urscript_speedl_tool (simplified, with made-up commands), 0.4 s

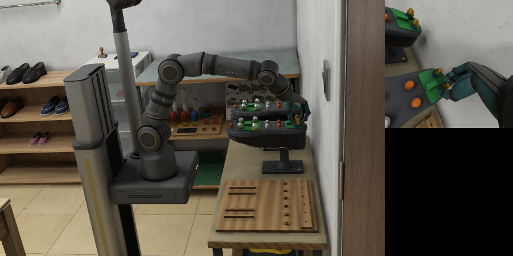R 293 598 1434, -2 100 -1, 96 2 27, 18, tips 13 25 105, 20 55 105, 5 55 105. Base. Camera 790, -4 38 92, 99 11 0

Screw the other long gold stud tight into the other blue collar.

speedl(in_tool([-0.001, -0.002, -0.002, -0.01, 0.00, -1.70]), a=5)
rq_move(232)
set_thumb([0.000, 0.007, 0.000])
set_index([0.000, -0.019, 0.000])
set_middle([0.000, -0.013, 0.002])
set_base([0.000, 0.000, 0.000])
